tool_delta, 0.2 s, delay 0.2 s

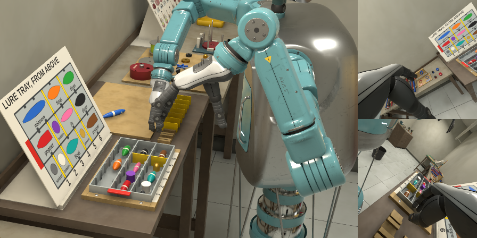R -20 831 1591, -5 99 -9, -20 -10 -97, 15, tips 15 31 125, 21 62 125, 4 62 125. L 50 511 1007, 0 100 0, 100 0 -1, 96, tips 15 12 123, 21 -106 124, 4 -106 125. Base. Camera 900, 2 45 89, 100 -5 0

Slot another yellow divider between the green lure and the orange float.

R515421493501502502499t500500500i500500500m500500500 L500500500500500500500 B500500500
